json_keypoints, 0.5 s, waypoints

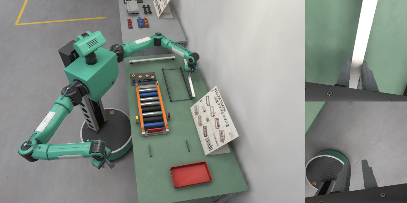R 489 -478 192, 0 0 -100, -2 -100 0, 22. L 614 541 101, 1 1 -100, -84 -55 -1, 19. Base. Camera 908 -717 1350, -28 54 -80, 87 49 3
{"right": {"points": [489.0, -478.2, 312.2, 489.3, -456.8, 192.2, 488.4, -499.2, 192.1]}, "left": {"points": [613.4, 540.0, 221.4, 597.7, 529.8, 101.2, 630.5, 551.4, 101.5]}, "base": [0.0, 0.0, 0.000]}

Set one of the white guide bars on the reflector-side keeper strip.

{"right": {"points": [489.0, -478.4, 312.0, 489.4, -457.0, 192.1, 488.4, -499.4, 192.0]}, "left": {"points": [580.5, 354.9, 257.5, 572.2, 348.7, 137.5, 588.4, 360.5, 137.5]}}
